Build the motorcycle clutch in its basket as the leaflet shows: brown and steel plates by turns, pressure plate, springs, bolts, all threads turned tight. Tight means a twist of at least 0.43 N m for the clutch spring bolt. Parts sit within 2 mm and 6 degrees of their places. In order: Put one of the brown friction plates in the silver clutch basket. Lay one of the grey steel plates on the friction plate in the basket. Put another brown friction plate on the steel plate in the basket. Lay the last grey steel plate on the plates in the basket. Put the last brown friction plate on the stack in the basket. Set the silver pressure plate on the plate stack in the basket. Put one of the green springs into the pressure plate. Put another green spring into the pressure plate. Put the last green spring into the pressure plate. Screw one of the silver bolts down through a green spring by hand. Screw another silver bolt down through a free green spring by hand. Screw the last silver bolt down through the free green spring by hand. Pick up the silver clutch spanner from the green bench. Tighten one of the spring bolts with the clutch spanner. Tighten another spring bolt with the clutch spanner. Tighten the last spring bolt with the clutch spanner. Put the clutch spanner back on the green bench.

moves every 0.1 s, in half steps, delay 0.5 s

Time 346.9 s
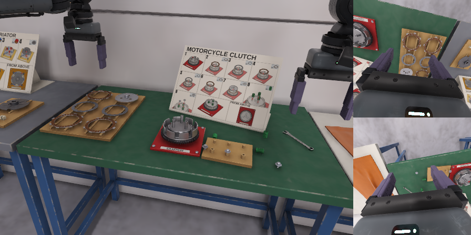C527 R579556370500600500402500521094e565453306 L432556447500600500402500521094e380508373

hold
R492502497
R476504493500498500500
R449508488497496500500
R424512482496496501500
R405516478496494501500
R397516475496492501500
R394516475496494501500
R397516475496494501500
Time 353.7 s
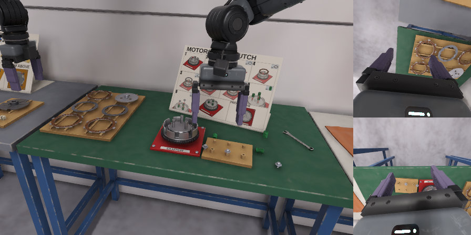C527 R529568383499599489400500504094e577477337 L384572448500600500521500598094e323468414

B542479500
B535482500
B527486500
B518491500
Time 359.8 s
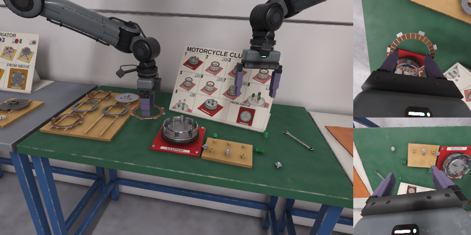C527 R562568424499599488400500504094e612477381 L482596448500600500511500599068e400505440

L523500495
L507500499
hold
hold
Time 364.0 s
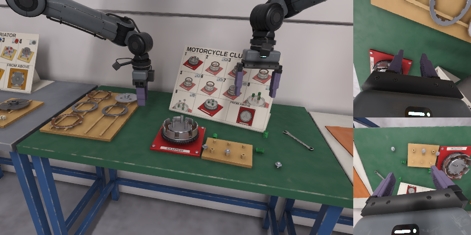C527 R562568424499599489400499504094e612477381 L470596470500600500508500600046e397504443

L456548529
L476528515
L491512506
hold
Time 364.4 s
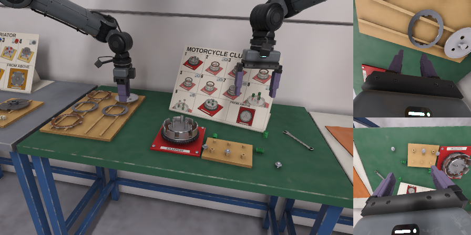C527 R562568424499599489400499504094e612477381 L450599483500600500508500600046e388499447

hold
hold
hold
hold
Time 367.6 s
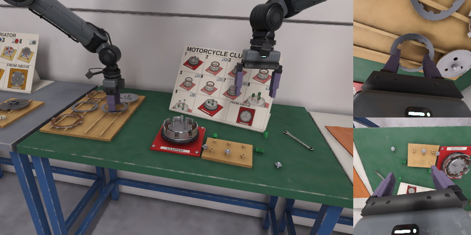C527 R562568424499599488400500504094e612477381 L440610489500600500508500600059e388498450

L590498440500486500500
L588500441500486500500
L588500441499486499500
L587498440499486499500
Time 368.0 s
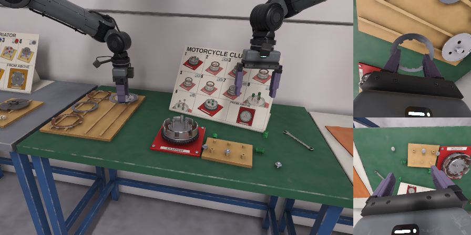C527 R562568424499599488400500504094e612477381 L451598482500600500501500600059e389500444

L587498440500486500500
L588500441500484500500
L587500443500486500500
L577498450500488500500
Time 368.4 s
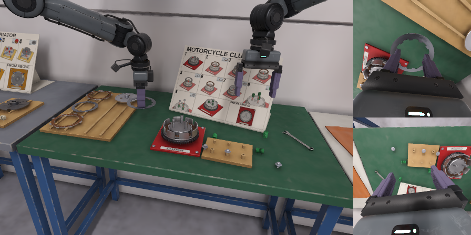C527 R562568424499599488400500504094e612477381 L473596467500600500489500599059e400506439

L564498457500490500500
L541500471500492500500
L521500485
L507500496
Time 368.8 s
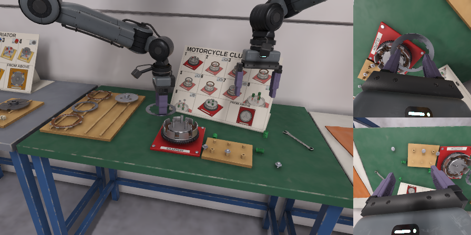C527 R562568424499599488400500504094e612477381 L493596453500600500477500597059e413509436

hold
hold
hold
hold
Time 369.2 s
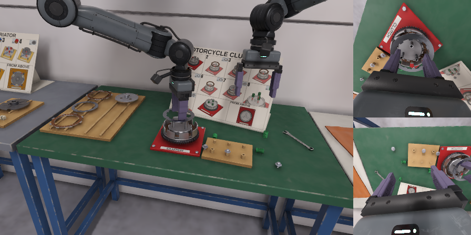C527 R562568424499599488400500504094e612477381 L507596444500600500470500595059e424511435

L500512500
L501526501
L501534501
L501536501
L500530500
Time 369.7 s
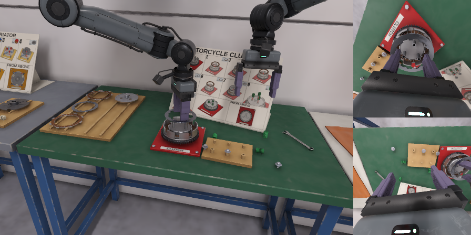C527 R562568424499599488400500504094e612477381 L508596443500600500469500595059e425511435

L500518500
L500508500
L500502500
hold
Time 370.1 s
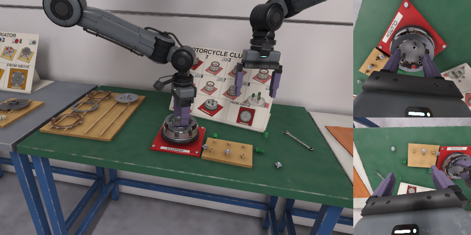C527 R562568424499599488400500504094e612477381 L508602443499600500469500595059e427511436

L500498500500500500496
hold
L499500499500500500496
hold
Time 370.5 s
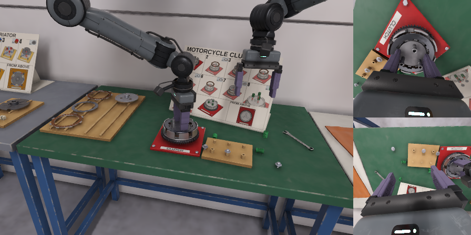C527 R562568424499599488400500504094e612477381 L508606444500600500469500595059e429510437

L500500500
hold
hold
hold
hold
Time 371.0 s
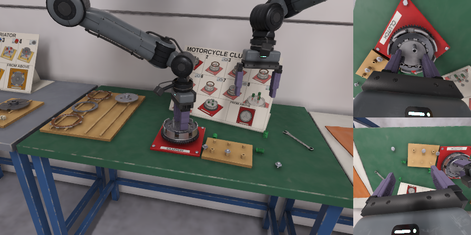C527 R562568424499599488400500504094e612477381 L508606444500600500469500595055e428510437

hold
L500488500500500500503
L500474500
L500458500
L493452501500500500494
L472468505500502500500
L450486510500506500500
L426498514500510500500e435492508
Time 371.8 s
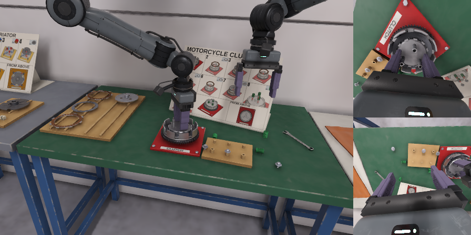C527 R562568424499599488400500504094e612477381 L508605444500600500470500595055e428510437

L408502518500514500500e419488509
L397502520500514500500
L395500519500514500500
L395500519500514500500
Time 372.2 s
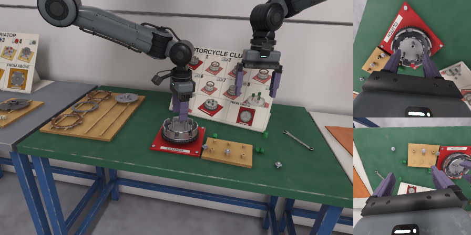C527 R562568424499599488400500504094e612477381 L506596444500600500470500595058e422511434

L397502520500514500500
L398502519500514500500
L397500520500514500500
L395500519499514501500
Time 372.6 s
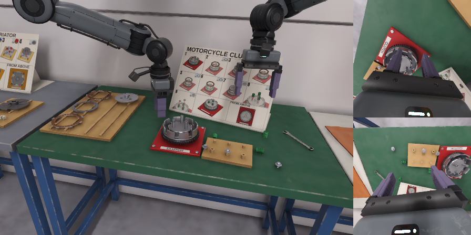C527 R562568424499599489400499504094e612477381 L490596447500600500478500598052e405508436

L395500519499514501500
L398500519500514500500e433442521
L395502519500514500500
L395500519500514500500
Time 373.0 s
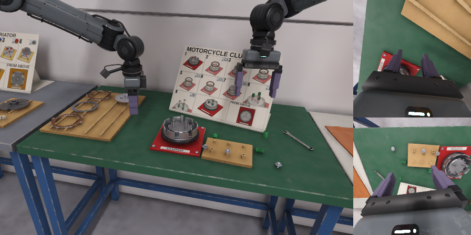C527 R562568424499599488400499504094e612477381 L464596452500600500490500599052e387501437

L397502520500514500500
L397512520500514500500
L398524519500514500500
L407544516500512500500
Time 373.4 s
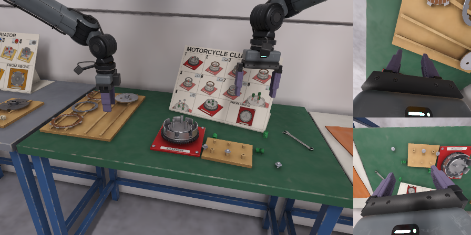C527 R562568424499599489400499504094e612477381 L440596456500600500501500600052e371489441

L419558515500510500500
L448548509500508500500
L472528505
L486514503
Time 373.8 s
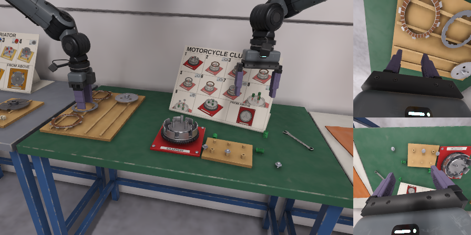C527 R562568424499599489400499504094e612477381 L417597461500600500512500599052e360477443

hold
hold
hold
hold
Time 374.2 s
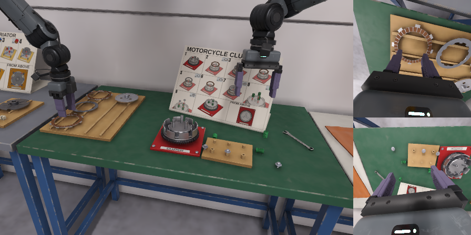C527 R562568424499599488400500504094e612477381 L400608464500600499520501598052e360476443

L501510499
L501522499
L503528500
L501528501
L500518500
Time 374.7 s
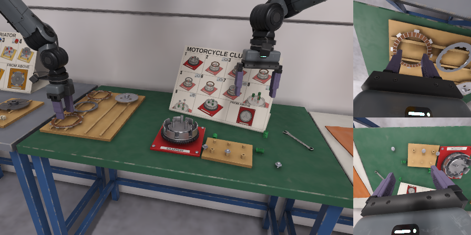C527 R562568424499599488400500504094e612477381 L398609464500600499520501598052e360476443

L500506500500500500520
hold
L500502500
hold
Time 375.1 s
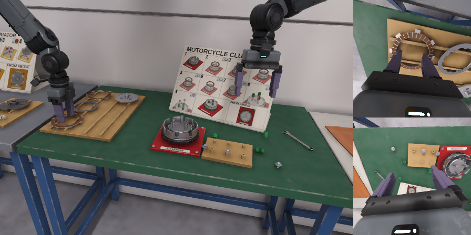C527 R562568424499599488400500504094e612477381 L398613464500600499520501598052e362479443

hold
hold
hold
hold
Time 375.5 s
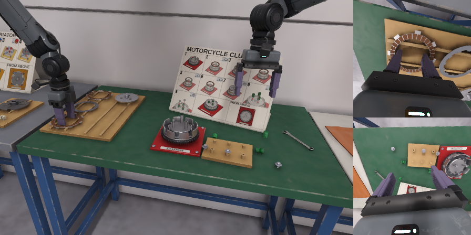C527 R562568424499599489400500504094e612477381 L398616464500600499520501598052e364481443

hold
hold
hold
L501498501
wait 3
L500488500
L503472500
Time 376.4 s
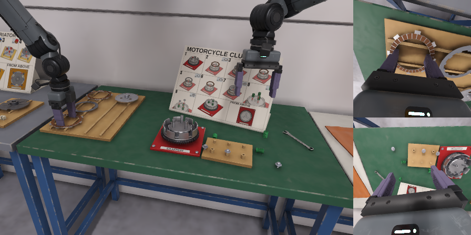C527 R562568424499599488400500504094e612477381 L398616464500600499520501598067e364481443

L511450497
L527432493
L554430489
L579440486
L598462482
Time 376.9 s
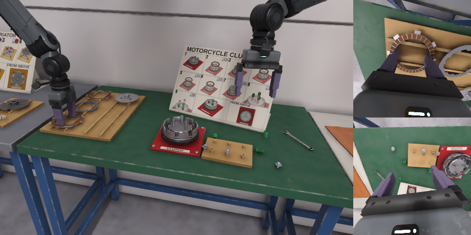C527 R562568424499599488400500504094e612477381 L399615464500600499520501598067e363481443

L603482480
L606494480
L606498480e551554503
L605500481
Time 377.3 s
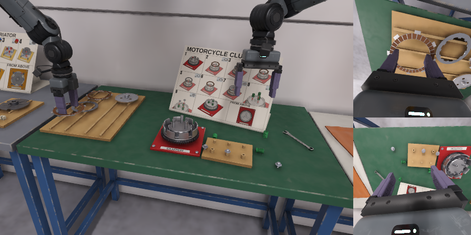C527 R562568424499599489400499504094e612477381 L405601463500600500520500598067e358474443

L605500481
L605500478500502500500
L603500480
L605500481
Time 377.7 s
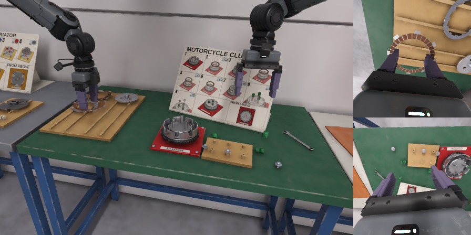C527 R562568424499599488400500504094e612477381 L427596459500600499520501598067e364482443

L603500480
L603500480
L605498481
L603498482
